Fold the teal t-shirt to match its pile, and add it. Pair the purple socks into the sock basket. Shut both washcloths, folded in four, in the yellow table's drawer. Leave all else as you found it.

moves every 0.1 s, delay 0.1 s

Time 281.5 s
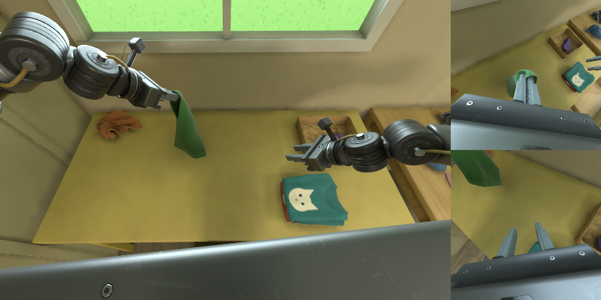C558 R554636326451574546568500573038e647566276 L464597351550571550570500429003e374564298 E494557

L500499500
hold
hold
hold
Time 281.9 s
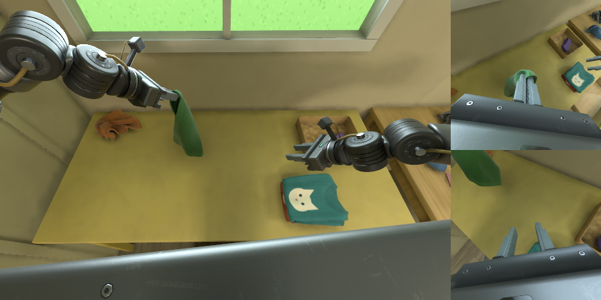C558 R554636326451574546568500573038e647566276 L464596351550571549570500429003e374564297 E494557

hold
hold
hold
hold
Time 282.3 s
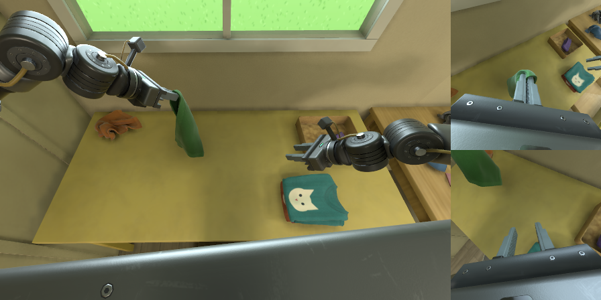C558 R554636326451574546568500573038e647566276 L464596350550571549570500429003e374564297 E494557

hold
hold
hold
hold
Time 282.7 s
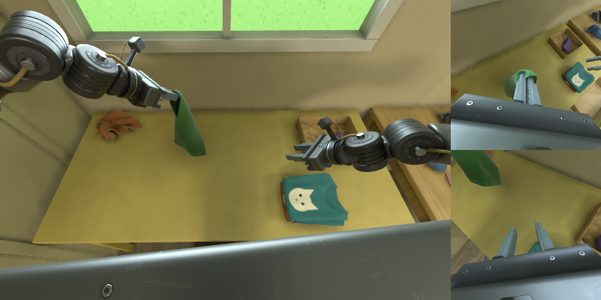C558 R554636326451574546568500573038e647566276 L464596351550571550570500429003e374564298 E494557

hold
hold
hold
hold
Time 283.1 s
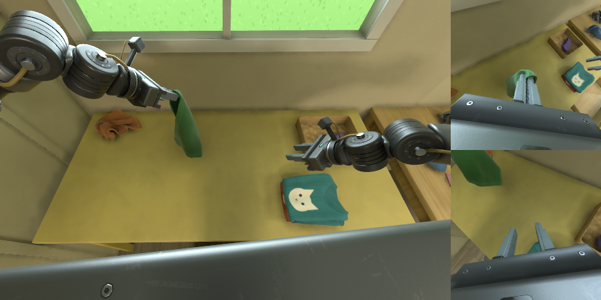C558 R554636326451574546568500573038e647566276 L464596351550571550570500429003e374564297 E494557

hold
hold
hold
hold
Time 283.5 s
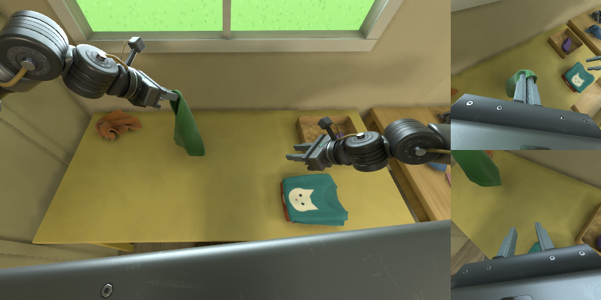C558 R554636326451574546568500573038e647566276 L464596351550571549570500429003e374564297 E494557

hold
hold
hold
hold
